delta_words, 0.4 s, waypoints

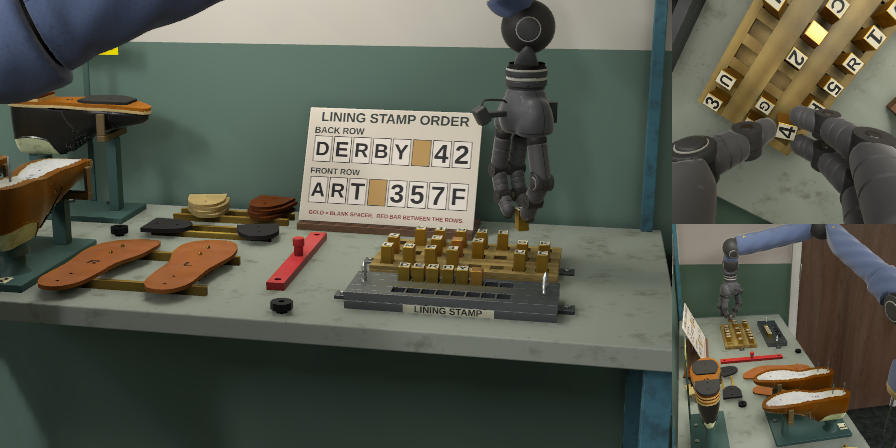R 276 399 1625, 1 100 1, -33 -1 94, 12, tips 0 -18 176, 15 15 178, -15 17 178. Base. Camera 1294, 0 25 97, 100 1 0

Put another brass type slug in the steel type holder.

R left 19 up 1 near 52 ccw 48 tipright 1 close 12t500506498i500498499m500493498 B500500500
